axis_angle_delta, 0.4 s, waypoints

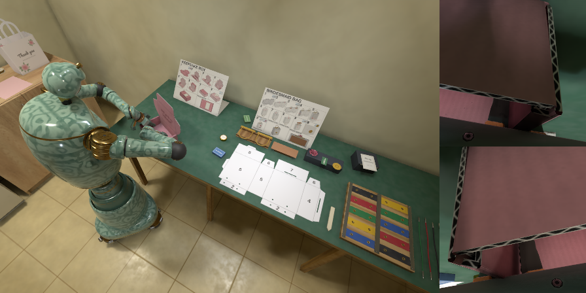R 432 -175 27, 57 -10 -81, 18 98 1, 15. L 467 44 23, 55 -9 -83, 18 98 1, 9. Base. Camera -58 -972 1109, 49 38 -78, 65 -76 3

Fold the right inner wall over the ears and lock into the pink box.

right position: -0.1 0.1 -1.2; rotation: -0.59 -0.75 -0.30 0.5; gripper: 1.2
left position: 0.0 -0.1 -0.1; rotation: -0.67 -0.28 -0.69 0.8; gripper: 0.6
